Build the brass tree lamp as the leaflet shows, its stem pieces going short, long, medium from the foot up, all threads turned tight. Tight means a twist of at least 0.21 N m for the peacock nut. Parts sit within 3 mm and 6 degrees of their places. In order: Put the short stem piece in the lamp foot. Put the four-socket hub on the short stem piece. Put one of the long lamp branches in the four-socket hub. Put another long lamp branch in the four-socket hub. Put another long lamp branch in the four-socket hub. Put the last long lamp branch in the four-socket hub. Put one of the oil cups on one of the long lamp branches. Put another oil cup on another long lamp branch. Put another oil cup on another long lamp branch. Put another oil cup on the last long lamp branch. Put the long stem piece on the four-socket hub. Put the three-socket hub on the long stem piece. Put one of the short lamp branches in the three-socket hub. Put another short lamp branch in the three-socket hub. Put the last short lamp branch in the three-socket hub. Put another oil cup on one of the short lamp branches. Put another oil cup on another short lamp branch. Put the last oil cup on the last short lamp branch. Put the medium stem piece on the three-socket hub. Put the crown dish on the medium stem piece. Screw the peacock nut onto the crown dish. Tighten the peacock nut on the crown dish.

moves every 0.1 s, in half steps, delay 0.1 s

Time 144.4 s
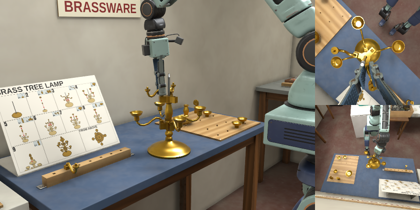C513 R501556555510599503527501404017e554445501

hold
hold
hold
R499486498
R498462499
R489450493500494500500
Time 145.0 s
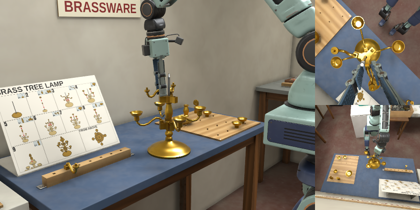C513 R501555555510599503527500404027e554444501

R479456485500482500500
R460466470502468499500
R439470456501456498500
R424482441499446498500
R412498434499438498500
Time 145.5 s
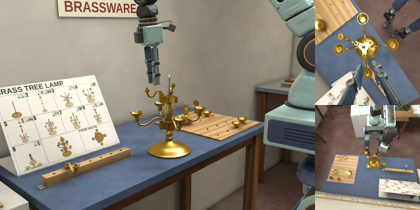C513 R493544549509599506548501412027e554443497

R411518431502436499500
R411534433502436499500
R414548436500434500500
R417560439500434500500
R422568442500436500500
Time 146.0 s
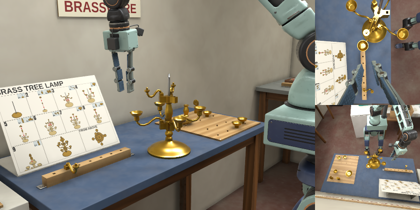C513 R469550531506599511589500455027e543451494

R424576441501436502500
R429580444501434502500
R432580447501436502500
R432582447501436502500
R432584445501436502500
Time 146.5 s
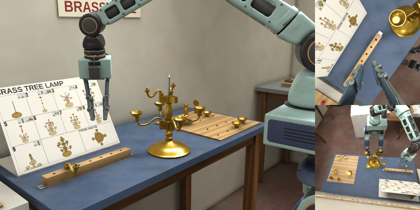C513 R449570516499599512599499514027e529466493

R434578447502438501500
R435572449501440504500
R443560454501448504500
R459542466501462502500
R475524480501478502500
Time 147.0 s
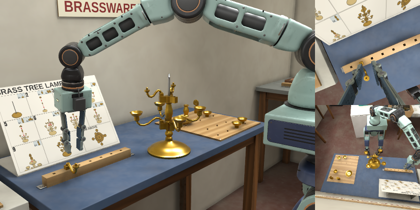C513 R431591502492599511576499565027e518487490

R489508493
hold
hold
hold
R497520503
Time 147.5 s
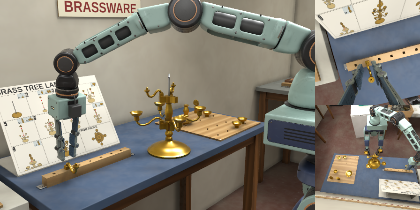C513 R428594500490599510570499572027e517492489

R495538504498500501500
R495544504
R497532503
R499518502
R498508501
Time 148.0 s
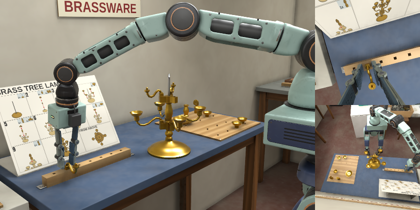C513 R427602500490599509570500572027e515498489

hold
hold
R500498500500500500473
hold
hold
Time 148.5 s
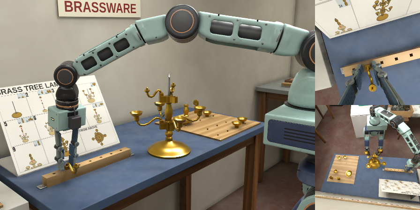C513 R427603500490599509570500572026e515499489

hold
hold
hold
R500498500
R500488500
R502474499
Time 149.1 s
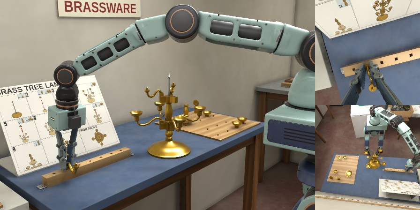C513 R427602500490599509570500572013e515498489

R502468499
R504466501
R517466508
R534464517499500498500e521444523
R557458529
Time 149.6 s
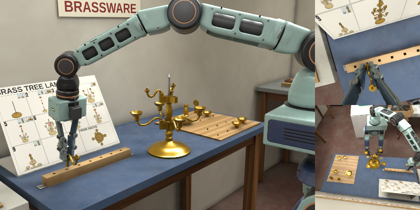C513 R429595501490599509570500572013e517491490

R574452538
R584446544
R588446545499500496500
R591446546
R591448546
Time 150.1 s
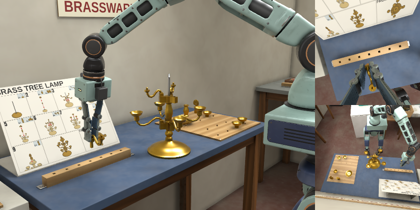C513 R450580512490599509570500572013e534462499

R589450547
R590450548499502496500
R588450549
R588448549497500497500
R588448551
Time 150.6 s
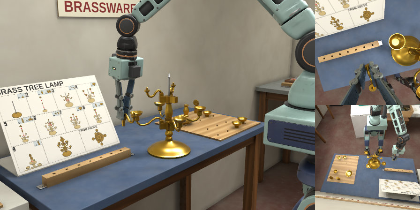C513 R472568523491599509570500571013e550448502

R587452553
R587452553
R586454556499500496500
R582458557
R573464557
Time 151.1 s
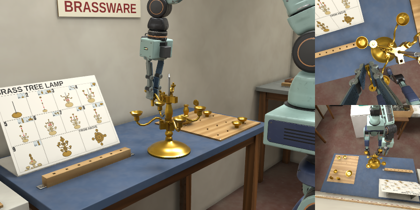C513 R496554537492599507570501572013e570436502

R555474546
R536486531
R517494516
hold
hold
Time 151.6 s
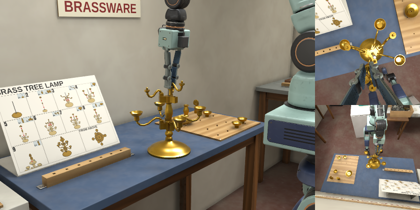C513 R509548547492599507570501572013e579433501

R498500501
hold
hold
R502500501
R504500505
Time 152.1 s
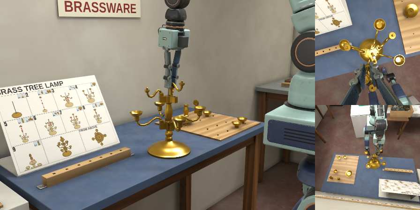C513 R509548547493600507570500572013e578433501

R507502508499502498500
R507502508
R507502508
R507502508
R507502508
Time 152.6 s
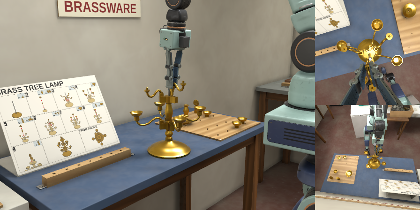C513 R511549550494600507570500571013e578433502

R507502508
R507502508
R507504508500502500500
R506506507
R503508503
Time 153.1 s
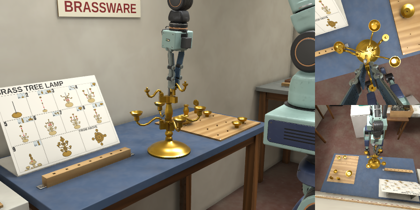C513 R513550552494600507571500571013e579434503

R501508502
R500508500
R502508499
R500508500
R500508500
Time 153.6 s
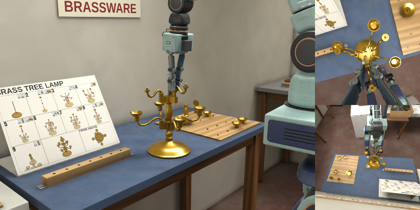C513 R513552552494600507571500571013e578434504

R500510500
R500510500
R500510500
R500510500
R500510500
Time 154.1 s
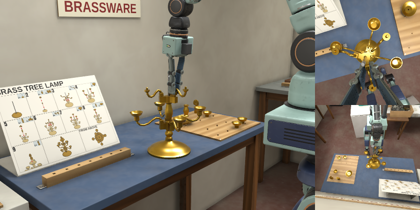C513 R513555552494600507571500571013e577435505

R500508500
hold
hold
hold
R500502500500500500540
R500502500500500500540
